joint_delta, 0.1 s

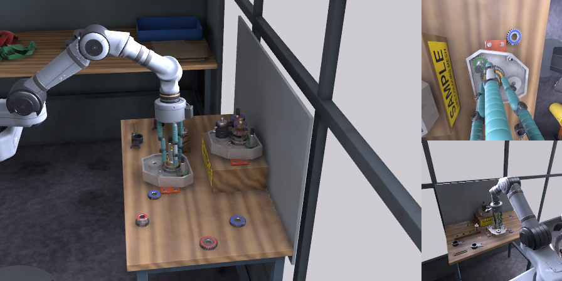R joints 12 -8 44 77 -29 67 33, 661 -108 84, 2 -15 -99, -76 -64 8, 44. Torso joints 760. Base. Camera 519 -1633 1020, 15 86 -49, 99 -16 2

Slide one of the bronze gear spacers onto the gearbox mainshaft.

R496505467460478587453500
